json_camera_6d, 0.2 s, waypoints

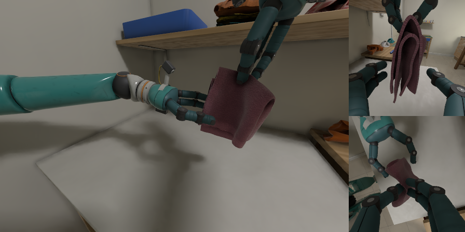R 134 -77 217, -19 85 49, 71 -23 66, 3, tips 0 -14 146, 12 6 147, -12 6 147. L 80 -11 261, 91 31 -26, -37 37 -85, 78, tips 0 48 145, 12 -47 146, -12 -47 147. Base. Head 26 24. Camera 1075, 0 -91 -41
{"right": {"position": [0.134, -0.077, 0.217], "rotation": [-0.677, -0.476, 0.562, 0.712, -0.230, 0.663], "gripper": 0.003, "thumb": [0.000, -0.014, 0.146], "index": [0.012, 0.006, 0.147], "middle": [-0.012, 0.006, 0.147]}, "left": {"position": [0.080, -0.011, 0.261], "rotation": [0.169, -0.877, -0.449, -0.368, 0.366, -0.855], "gripper": 0.078, "thumb": [0.000, 0.048, 0.145], "index": [0.012, -0.047, 0.146], "middle": [-0.012, -0.047, 0.147]}, "base": [0.000, 0.000, 0.000], "head": [0.450, 0.421]}

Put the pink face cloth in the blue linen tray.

{"right": {"position": [0.134, -0.078, 0.217], "rotation": [-0.676, -0.476, 0.562, 0.713, -0.230, 0.663], "gripper": 0.000, "thumb": [0.000, -0.006, 0.142], "index": [0.012, 0.000, 0.144], "middle": [-0.012, -0.001, 0.144]}, "left": {"position": [0.084, -0.011, 0.259], "rotation": [0.160, -0.878, -0.451, -0.372, 0.369, -0.852], "gripper": 0.076, "thumb": [0.000, 0.047, 0.145], "index": [0.012, -0.044, 0.146], "middle": [-0.012, -0.045, 0.147]}, "base": [0.001, 0.000, 0.000], "head": [0.450, 0.421]}
